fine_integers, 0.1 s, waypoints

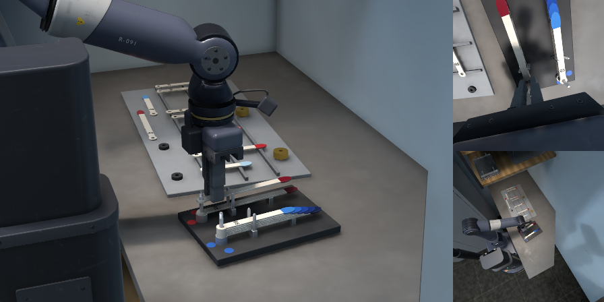R 27 -265 842, 0 0 -100, -99 -14 0, 11. Base. Camera -954 25 1402, 86 -27 -43, -31 -95 -1
2708,-26547,84219,23707,-20588,5,1091,0,0,0

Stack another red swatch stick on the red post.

2708,-26547,83019,23630,-20682,43,0,-1,-1,0
